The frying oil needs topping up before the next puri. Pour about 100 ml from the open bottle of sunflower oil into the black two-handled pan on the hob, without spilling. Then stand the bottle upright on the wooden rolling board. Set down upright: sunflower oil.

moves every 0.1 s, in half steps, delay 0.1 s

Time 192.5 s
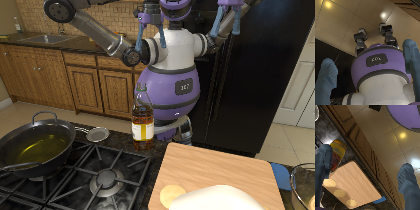C531 R497544443500600500587500549100e419505436 L565528434500600500413500451100e611492497

hold
R492502498502502501500
R482508496506508501500
R460518489514518504500
R438526483520530505500
R420534474526542504500
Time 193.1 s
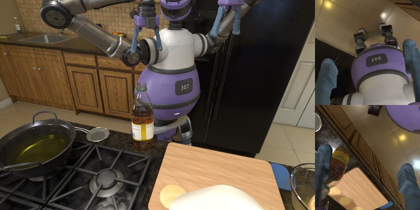C531 R489547441498600510593498537100e412514434 L565528434500600500413500451100e611492497

R412542467531552500500
R431536472524544499500
R463520484512526500500
R485510493504514500500
R490506496503512499500
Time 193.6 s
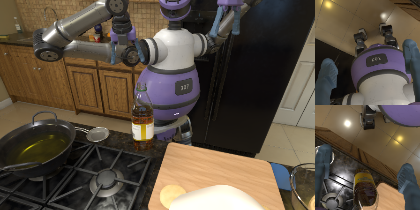C531 R474555435506596527600493504100e401540431 L565528434500600500413500451100e611492497

R488506493503512499500e492522505
R486508492504510500500e492514509
R488508493504510500500e491514511
R490506494504510498500e491512515
R490506494504510498500e490510517
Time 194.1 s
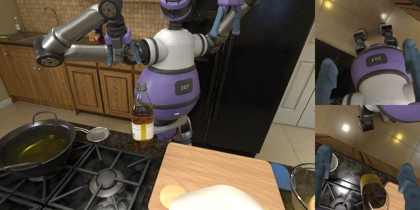C531 R471557433510595530599492494100e399546433 L565528434500600500413500451100e611492497

R490508494504510498500e490510517
R490508494503510499500e490508517
R487506494503510499500e489504522
R483514490508520495500e474476569
R475524480512534488500e466452617
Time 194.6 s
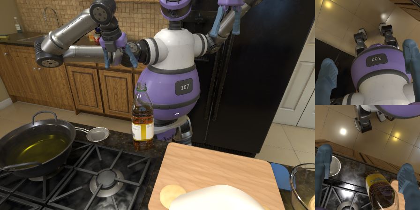C531 R467559431516593533598490481100e394546443 L565528434500600500413500451100e611492497

R469528474514544485500e473454624
R470532468517550480500e484466610
R475534461517556475500
R482534461519558472500
R488532462519558469500
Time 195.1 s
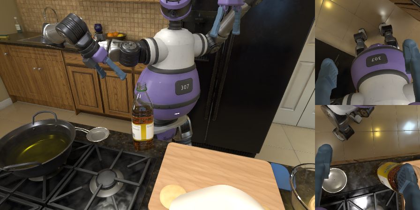C531 R461567423547582533577480440100e390538467 L565528434500600500413500451100e611492497

R496530460518556467500
R501530461519554465500
R505528461520552463500
R511526462521550461500
R516524463522548460500
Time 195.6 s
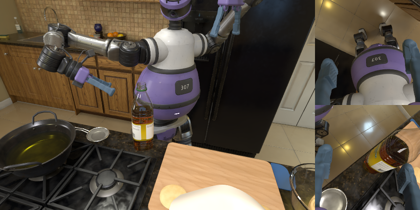C531 R461575412583554512528478407100e389539480 L565528434500600500413500451100e611492497

R519522462523546458500
R518520467521542461500
R518516471520536468500
R513512480515524476500
R507508488509514485500
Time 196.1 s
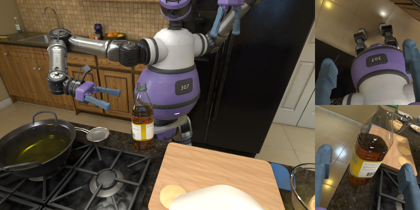C531 R466581402596520483484497401100e388547485 L565528434500600500413500451100e611492497

R504504493504508493500
hold
R502498501500500500500
hold
R500500500
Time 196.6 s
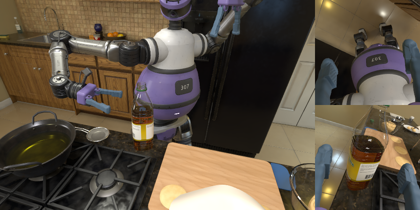C531 R467581402597517480480500402100e388548485 L565528434500600500413500451100e611492497

hold
R503504499
R511512497
R522522495
R534538490
R545548488
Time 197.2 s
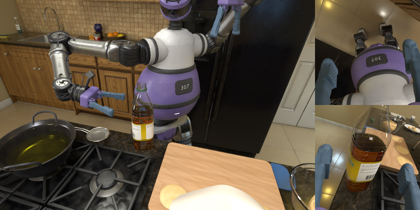C531 R471587400597517481480500402100e388550480 L565528434500600500413500451100e611492497

R549554485
R551550486
R551540486500502500500
R550530488
R548520490
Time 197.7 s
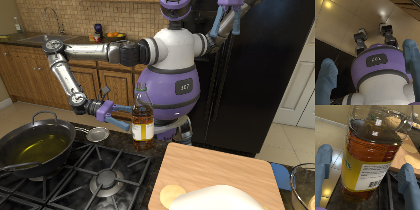C531 R485599397597517480480500402100e388557466 L565528434500600500413500451100e611492497

R548512490
R544508489
R535508493
R524504496
R514502497
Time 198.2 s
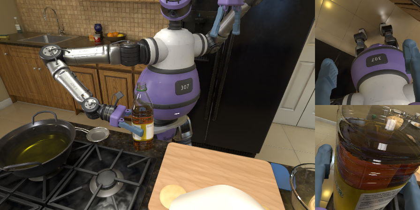C531 R495601395597517480480500402100e389559457 L565528434500600500413500451100e611492497

hold
hold
hold
R499500502500500500472
hold
hold
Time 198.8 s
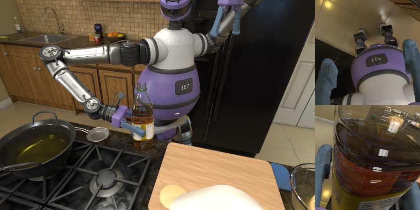C531 R496601394596517480480500402093e389560455 L565528434500600500413500451100e611492497

hold
hold
hold
hold
hold
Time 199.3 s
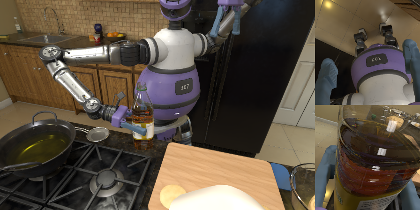C531 R496601394596517480480500402082e389560455 L565528434500600500413500451100e611492497

R502496501
R502484501
R502466501
R501446503
R499438502
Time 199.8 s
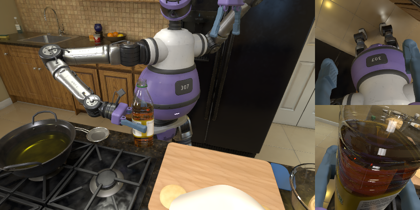C531 R497595395596517480480500402080e389557458 L565528434500600500413500451100e611492497

R500448500
R500466500
R500482500
hold
hold
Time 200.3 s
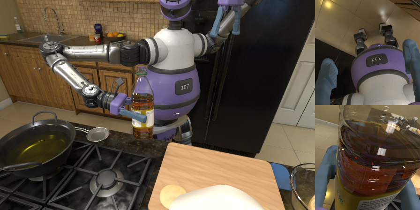C531 R496587395596517480480500402080e388555460 L565528434500600500413500451100e611492497

hold
R489496503504502500500
R475492506508506498500
R452488513518512494500
R431484517527516491500
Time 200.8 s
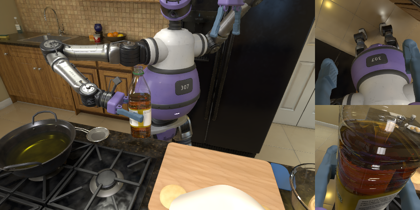C531 R493586395596517478476505403079e388554463 L565528434500600500413500451100e611492497

R419482518531518488500
R417482517533520488500
R422484516536518487500
R430486515537516482500
R437488515538514481500
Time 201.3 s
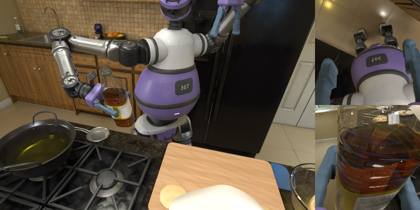C531 R471582400593515466463538415079e389546485 L565528434500600500413500451100e611492497

R439490515538512481500
R445492513538510481500
R450494512537508478500
R453496511537508478500
R452496510537508478500
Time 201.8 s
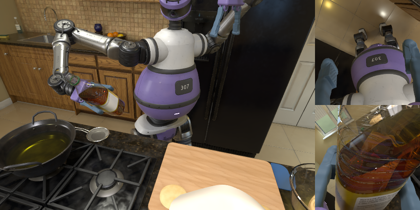C531 R454581404592510461467574441079e393537495 L565528434500600500413500451100e611492497

R450496512537508478500
R455496512536506480500
R461496509535506481500
R470496507533506480500
R483498504528504482500
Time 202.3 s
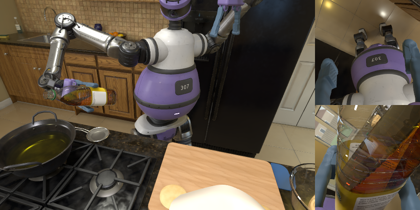C531 R443580406591506458479593469079e394531495 L565528434500600500413500451100e611492497

R494500501524500484500
R501500503523500486500
R502500501520500486500
R502500501516500489500
R500498500511500493500
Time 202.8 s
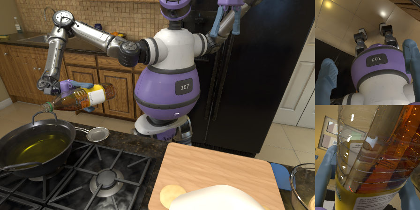C531 R442581406591502458493599490079e394529492 L565528434500600500413500451100e611492497

hold
R502498501501500498500
hold
hold
hold
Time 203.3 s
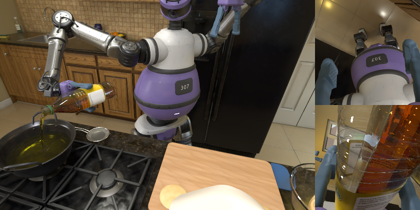C531 R442581406591501458496600493079e394529490 L565528434500600500413500451100e611492497

hold
hold
hold
hold
hold
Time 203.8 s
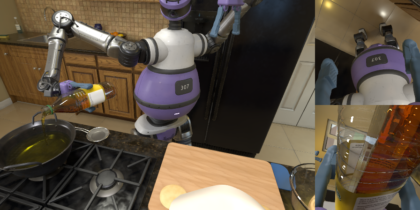C531 R442581406591501458496600493079e394529490 L565528434500600500413500451100e611492497

hold
hold
hold
hold
hold
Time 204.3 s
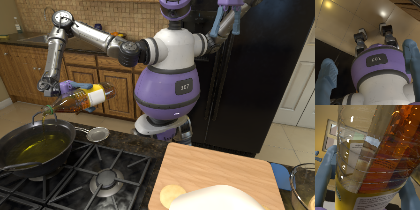C531 R442581406591501458496600493079e394529490 L565528434500600500413500451100e611492497

hold
hold
hold
hold
hold
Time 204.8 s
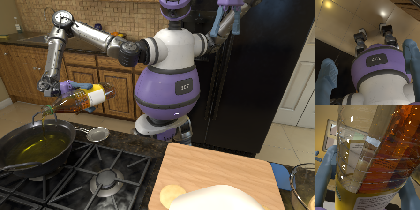C531 R442581406591501458496600493079e394529490 L565528434500600500413500451100e611492497

hold
R500496500499500502500
R500496500493500507500
R499496502485500512500
R501494503475500518500
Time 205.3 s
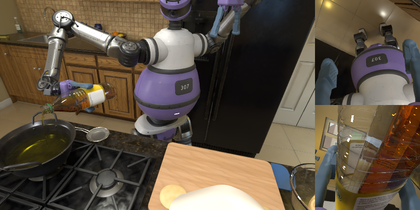C531 R442581406591503458492599489079e394529491 L565528434500600500413500451100e611492497

R504492500465500523500
R519492493461498525500
R533494485462496524500
R548496480463494522500
R557496476463492522500
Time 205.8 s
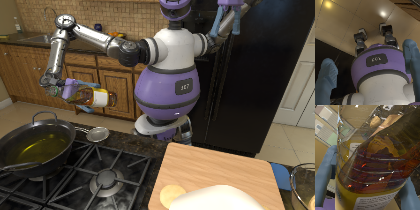C531 R447580404591508458472585456079e394533495 L565528434500600500413500451100e611492497

R560494475463492522500
R561494474462492524500
R561496474462494524500
R563496473463494522500
R569496472463492522500
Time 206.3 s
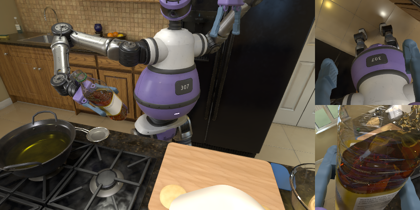C531 R466580396591513461460552424079e390543488 L565528434500600500413500451100e611492497

R578498468463490522500
R588500463468488518500
R597502461476488513500
R601504458482488510500
R601506458487486506500
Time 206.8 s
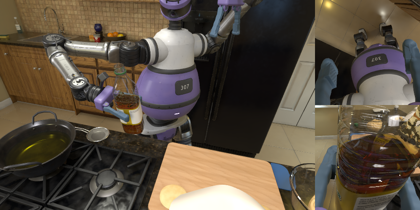C531 R490580386593516467464522409079e388551463 L565528434500600500413500451100e611492497

R601508458489486503500
R601508458492488502500
R602508459492488502500
R602508459491488504500
R601508458491488504500
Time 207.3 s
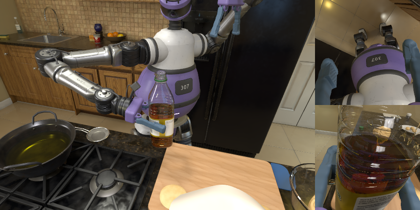C531 R516583376596515476475512404079e396557436 L565528434500600500413500451100e611492497

R601508458491488504500
R601508458491486504500
R598510459492488505500
R584524467493490503500
R562536475494494501500
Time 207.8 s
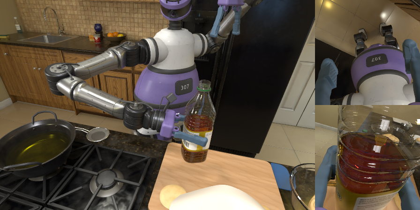C531 R543586365598517487486502401079e417563411 L565528434500600500413500451100e611492497

R533544485497496501500
R510540495
R500528500
R500512500
R502504501
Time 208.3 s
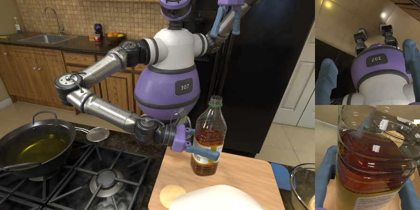C531 R549596362598517489489500401079e426571405 L565528434500600500413500451100e611492497

hold
hold
R499494502
R499480502
R493456503500502500500
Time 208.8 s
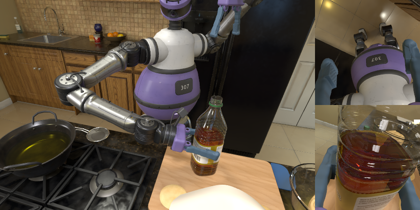C531 R549596362598517489489501401079e426571405 L565528434500600500413500451100e611492497

R480438509502504501500
R449448523506506499500
R418466534507510497500
R401480543509512496500
R398486543511512497500
